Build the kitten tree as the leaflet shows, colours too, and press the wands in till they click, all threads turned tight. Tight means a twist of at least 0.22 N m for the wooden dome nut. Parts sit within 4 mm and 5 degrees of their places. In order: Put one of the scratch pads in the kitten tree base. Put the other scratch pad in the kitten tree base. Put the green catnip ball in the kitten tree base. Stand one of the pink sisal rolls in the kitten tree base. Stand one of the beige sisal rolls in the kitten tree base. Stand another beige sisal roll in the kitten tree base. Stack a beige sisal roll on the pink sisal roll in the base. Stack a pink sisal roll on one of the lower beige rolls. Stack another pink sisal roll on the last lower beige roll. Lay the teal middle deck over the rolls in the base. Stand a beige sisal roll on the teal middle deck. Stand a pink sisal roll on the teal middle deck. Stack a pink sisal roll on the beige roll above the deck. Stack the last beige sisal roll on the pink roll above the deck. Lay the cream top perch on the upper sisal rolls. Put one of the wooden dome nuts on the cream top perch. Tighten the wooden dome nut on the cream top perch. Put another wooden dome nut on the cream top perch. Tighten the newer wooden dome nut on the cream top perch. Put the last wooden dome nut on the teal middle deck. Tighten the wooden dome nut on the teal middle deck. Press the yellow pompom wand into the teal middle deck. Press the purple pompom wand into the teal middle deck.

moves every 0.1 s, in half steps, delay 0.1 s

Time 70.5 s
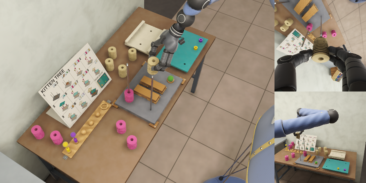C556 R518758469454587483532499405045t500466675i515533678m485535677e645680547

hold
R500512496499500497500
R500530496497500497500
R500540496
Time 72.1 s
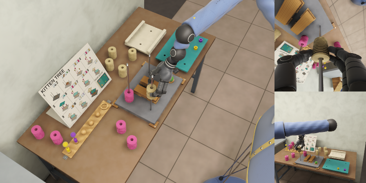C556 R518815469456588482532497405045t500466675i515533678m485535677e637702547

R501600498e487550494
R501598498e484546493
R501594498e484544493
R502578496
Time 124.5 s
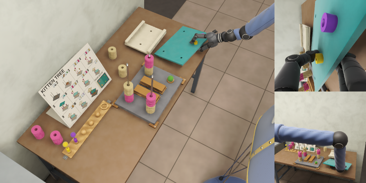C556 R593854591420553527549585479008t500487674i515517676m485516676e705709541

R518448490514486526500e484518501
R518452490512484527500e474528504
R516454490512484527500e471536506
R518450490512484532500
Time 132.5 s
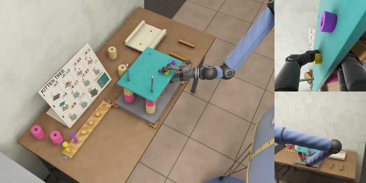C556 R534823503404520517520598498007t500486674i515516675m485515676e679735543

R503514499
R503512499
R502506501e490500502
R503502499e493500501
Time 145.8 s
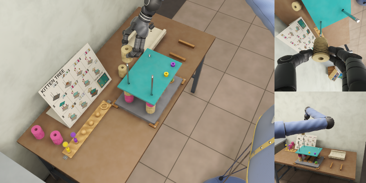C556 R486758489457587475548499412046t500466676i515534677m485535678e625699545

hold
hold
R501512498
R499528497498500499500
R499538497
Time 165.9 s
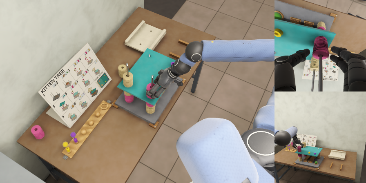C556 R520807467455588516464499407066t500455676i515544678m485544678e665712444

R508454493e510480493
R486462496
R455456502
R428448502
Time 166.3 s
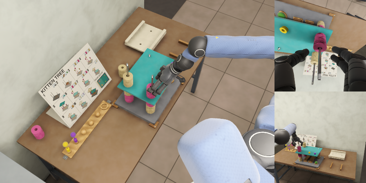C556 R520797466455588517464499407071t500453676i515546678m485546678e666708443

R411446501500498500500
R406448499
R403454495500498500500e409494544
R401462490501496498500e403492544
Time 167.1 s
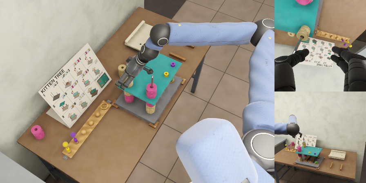C556 R478781465454588514467498406071t500453676i515546678m485546678e627706462

R404514465502496501500
R407522462e410516514
R410530457502498501500e412520510
R412536457501498503500e412526504
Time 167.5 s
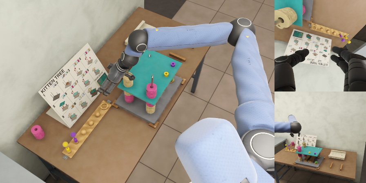C556 R457786458454588514469499405071t500453676i515546678m485546678e605709466

R416540457501496503500
R419544456502496501500
R417546455502496501500
R417548455
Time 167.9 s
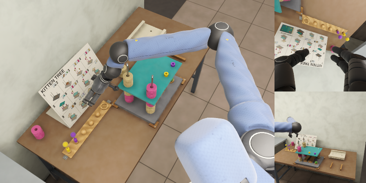C556 R438795449453587513472500404071t500453676i515546678m485546678e585715467

R419550456501498503500e418532487
R419548461501496503500
R417546464
R415546465502498501500
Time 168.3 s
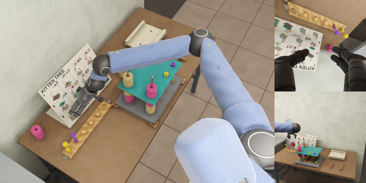C556 R420807440453587512474499403071t500453676i515546678m485546678e566721464

R414544467502496501500
R411544468
R411544474501498503500e420528468
R412546477501498503500
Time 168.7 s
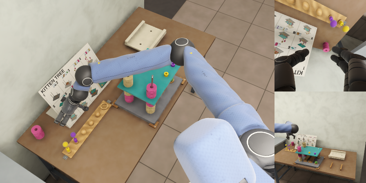C556 R400817433452587511477500403071t500453676i515546678m485546678e547729458

R412546482502498501500
R413550484502498501500
R414556487501498503500
R420560492501498503500
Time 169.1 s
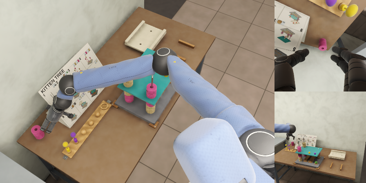C556 R380829430452587510478500402071t500453676i515546678m485546678e528734449

R431562497
R443560500502498501500
R464542501e465516471
R484522501
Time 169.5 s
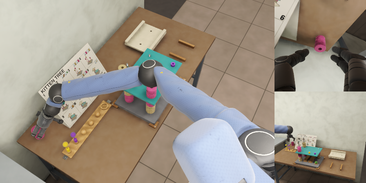C556 R366842429452587510480500402071t500453676i515546678m485546678e514741439

R494510504501500503500
R497506501
R498504499
hold
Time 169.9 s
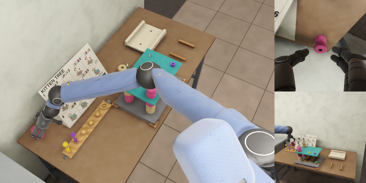C556 R364845430451587510480500402071t500453676i515546678m485546678e512742437

hold
R499498497
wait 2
R496512500
R488528503
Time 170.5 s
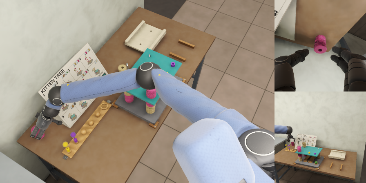C556 R364845430451587510480500402071t500453676i515546678m485546678e511742437

R479542503502500501500
R473546505t500504500i500496500m500496500
R477540503t500512500i500488500m500488500
R482530501m500488500
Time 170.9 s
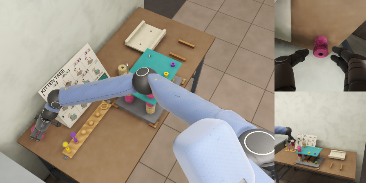C556 R360854431451587510481500402070t500453676i515546678m485546678e507747431

R491514500t500511500i500488500m500488500
Rt500503500i500498500m500498500
Rt500511497i500493498m500492498
Rt500522493i500485496m500484495
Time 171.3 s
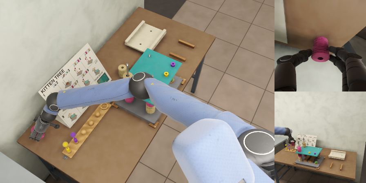C556 R357858432451587510480500402049t500464676i515535678m485535678e504749428

Rt500528490i500479494m500478493
Rt500526491m500479494
Rt500528490i500478494m500477493
Rt500528491m500477494
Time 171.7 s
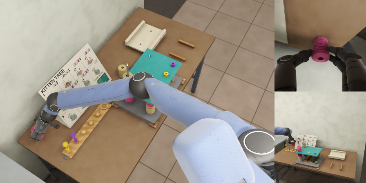C556 R357858432451587510480501402045t500466675i515533677m485534677e504749428

hold
hold
R499478497
R502458496
R507430499
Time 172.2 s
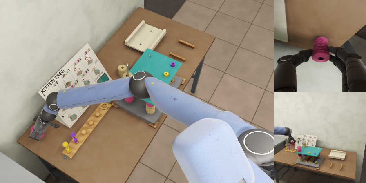C556 R357855432451586510480500402045t500466676i515533677m485534678e504748429

R515408500e516454532
R531400505e527448541
R544402509e541454545
R558410513e553460548
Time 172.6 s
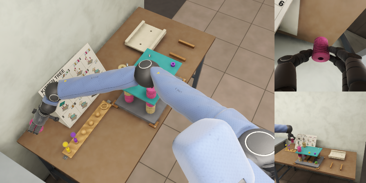C556 R362837433451586511480501402045t500466676i515533677m485534678e510739437

R566418515e560464547
R571422517e562462546
R577426520
R578432522
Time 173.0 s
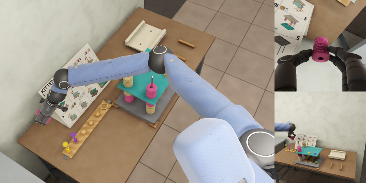C556 R377819437450586511480501402045t500466676i515533677m485534678e524730448

R578432522
R579432525
R578432527
R574430530e570458530
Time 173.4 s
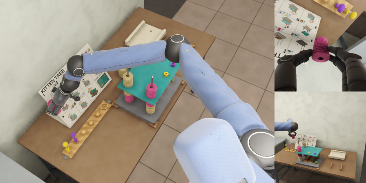C556 R392806442450586511480501402045t500466676i515533677m485534678e541723457

R572428531
R571426532
R570426534
R569428536
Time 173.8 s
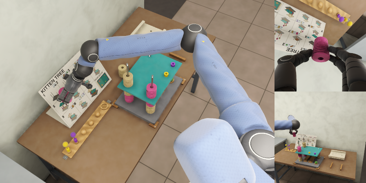C556 R411789450450586511480501402045t500466676i515533677m485534678e557714463

R569430536
R570430539e574464512
R574432540e573462509
R574436540e578470507
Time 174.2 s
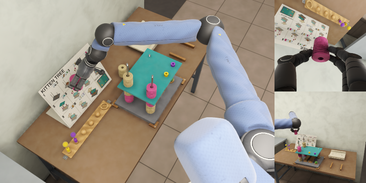C556 R426774459451586511480501402045t500466676i515533677m485534678e573706466

R577442539
R580442541
R585452539
R586450542e588480494
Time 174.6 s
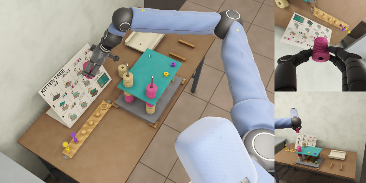C556 R444762468451586510480500402045t500466676i515533677m485534678e590700467

R585454539e585480493
R588460538e588488490
R592464540e590490486
R594474539e587496483
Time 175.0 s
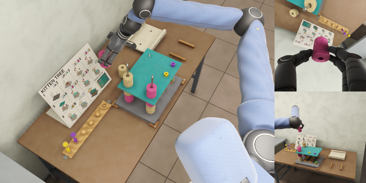C556 R463753478451586510480500402045t500466676i515533677m485534678e609695466

R593482538e586498480
R583504536
R568522529
R540528514
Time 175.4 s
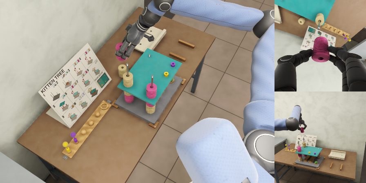C556 R482752486451586510480500402045t500466676i515533677m485534678e628695462

R513520501
R499512497
R499506497
R502502496
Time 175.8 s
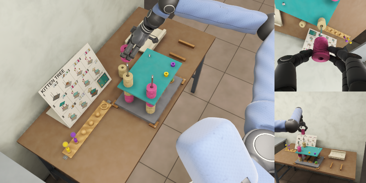C556 R486757488451587510480500402045t500466676i515533677m485534678e633697460

hold
hold
hold
hold
hold
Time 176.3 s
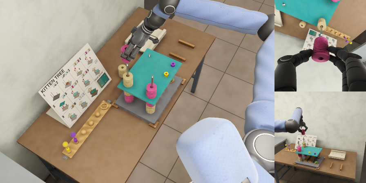C556 R486758488451587510480500402045t500466676i515533677m485534678e633698460

hold
R497496497
hold
hold
hold
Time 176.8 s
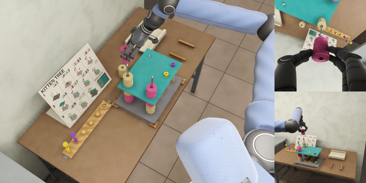C556 R486758488451587510480500402045t500466676i515533677m485534678e633698460

R500512496
R500528496
R500540496498500499500
R502544496
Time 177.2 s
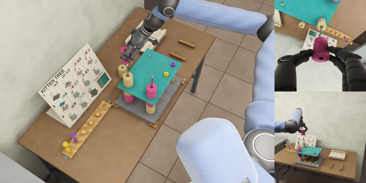C556 R486761488451587510480500402045t500466676i515533677m485534678e633699460

R499546497
R499552497
R500568496e506526496
R500580496e509532495
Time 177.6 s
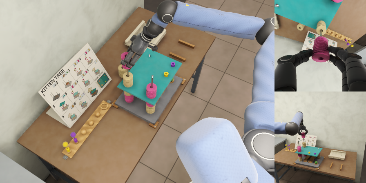C556 R486772488452587509480499402045t500466676i515533677m485534678e633704460

R499574497e506530496
R499562497t500521494i500483496m500482496
R499538497t500507498i500494499m500494499
R500524496t500499500i500501500m500501500
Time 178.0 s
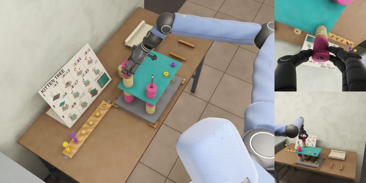C556 R486789488452587509480499402045t500466676i515534677m485534678e633709459

R500510496t500498500i500502500m500502500
Rt500497500i500503500m500503500
Rt500496500i500504500m500504500
Rt500491500i500508500m500508500
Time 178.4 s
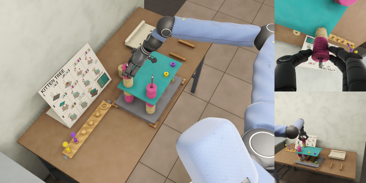C556 R486792488451587509480499402050t500463676i515536678m485537678e634711459

R499498497m500506500
hold
Rt500498501
hold
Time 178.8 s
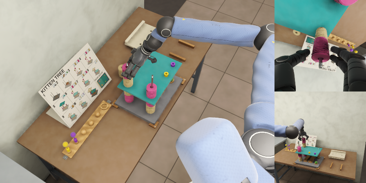C556 R486793488451587509480499402066t500455676i515543678m485543678e634711459

R502494496
R507482494
R516468494t500498500i500503501m500503500
R527448493
R536434494t500498500
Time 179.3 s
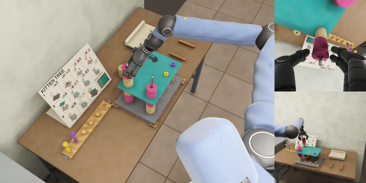C556 R488790487451587509480499402067t500454677i515544678m485544678e636710459

R535432514499508497500i500501500
R528444539498518495500
R514462570498524495500e483478508
R499486588499528493500
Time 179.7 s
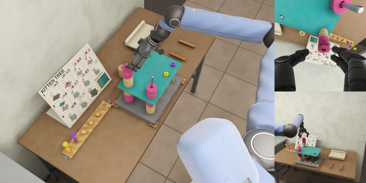C556 R495776491453587512474499404071t500453677i515546678m485546678e640705457

R484506592497532492500
R471524583497534492500
R459540571499536493500
R452550557499536493500
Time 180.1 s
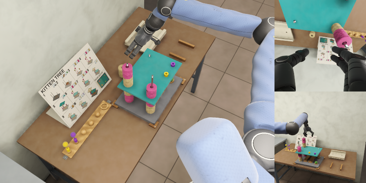C556 R492778511461590519452498412071t500452677i515546678m485546678e628704461

R449558545497536492500e405516520
R448562538497536492500
R451568530499536493500
R453574525498536495500
